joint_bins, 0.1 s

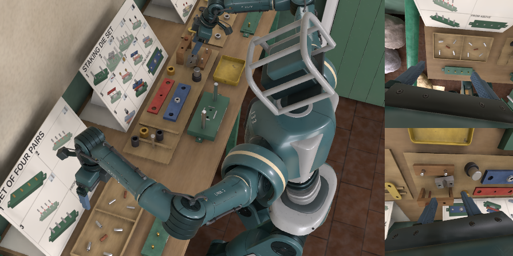R joints 112 66 -119 93 -81 61 0, 526 -371 111, 30 14 -94, -41 91 1, 57. L joints -19 119 28 92 118 -95 15, 411 436 282, 0 0 -100, 0 -100 0, 110. Torso joints 387. Base. Camera -191 1102 1608, 28 -57 -77, -89 -46 2

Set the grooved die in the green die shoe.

124 120 126 119 130 134 131 171 128 128 128 128 128 128 128 255 128 128 128 128
